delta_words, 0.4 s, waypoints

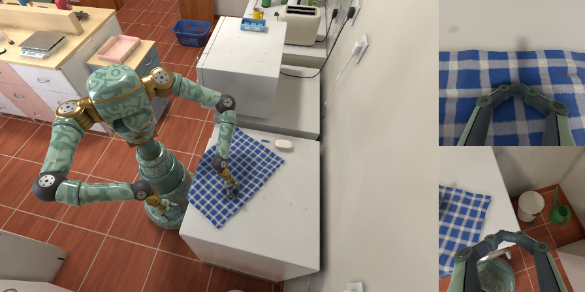R -177 796 227, 56 77 -31, -49 0 -87, 0, tips 0 -10 92, 0 -5 90. L 49 927 361, 42 73 -53, -78 -1 -63, 0, tips 0 10 92, 0 6 91. Camera 1784, -3 83 56, 100 3 0

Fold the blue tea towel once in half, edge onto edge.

R right 0t500507496i500490492 L right 33 down 2 near 13 ccw 3 tipright 1t500472476i500529458
